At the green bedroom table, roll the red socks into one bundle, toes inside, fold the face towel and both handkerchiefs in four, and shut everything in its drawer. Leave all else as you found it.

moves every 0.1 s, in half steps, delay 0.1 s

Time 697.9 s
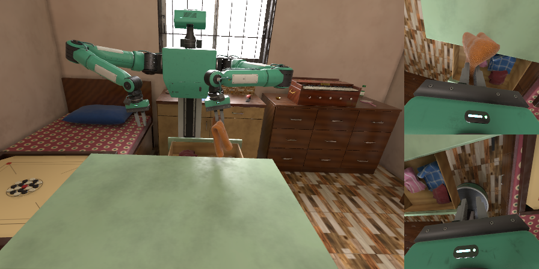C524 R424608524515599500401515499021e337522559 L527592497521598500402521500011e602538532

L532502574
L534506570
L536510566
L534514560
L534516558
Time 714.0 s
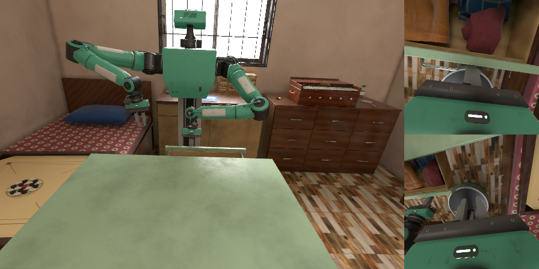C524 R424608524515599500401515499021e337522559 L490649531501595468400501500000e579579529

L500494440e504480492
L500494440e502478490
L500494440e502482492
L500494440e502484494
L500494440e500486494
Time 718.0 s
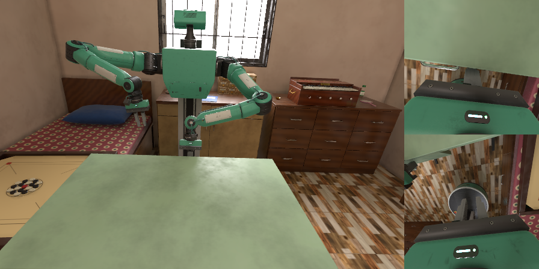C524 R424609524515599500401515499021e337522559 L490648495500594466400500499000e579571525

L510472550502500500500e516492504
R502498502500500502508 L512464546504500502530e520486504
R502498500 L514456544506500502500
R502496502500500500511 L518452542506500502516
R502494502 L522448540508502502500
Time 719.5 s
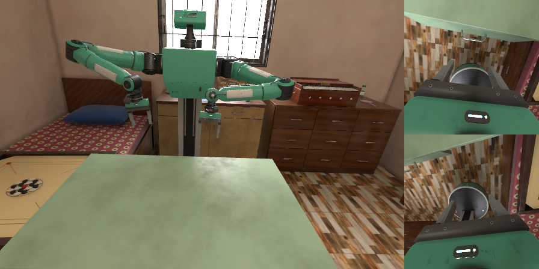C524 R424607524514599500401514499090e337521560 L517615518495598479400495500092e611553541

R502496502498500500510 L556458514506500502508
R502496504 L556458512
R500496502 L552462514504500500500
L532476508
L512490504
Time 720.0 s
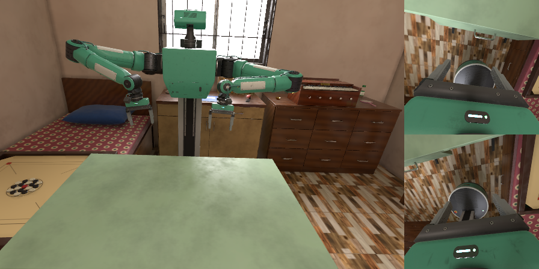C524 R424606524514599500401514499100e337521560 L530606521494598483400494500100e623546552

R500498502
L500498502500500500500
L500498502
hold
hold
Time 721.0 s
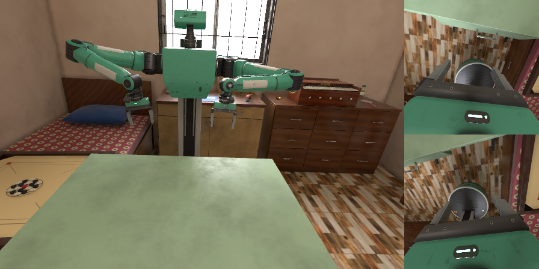C524 R424606524515599500401514499100e337521560 L530606521494598483400494500100e623546553

hold
hold
hold
hold
hold
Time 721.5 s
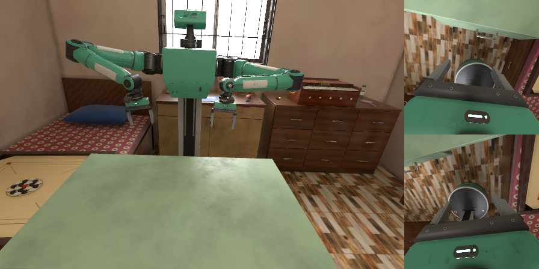C524 R424606524515599500401514499100e337521560 L530606521494598483400494500100e623546553

done
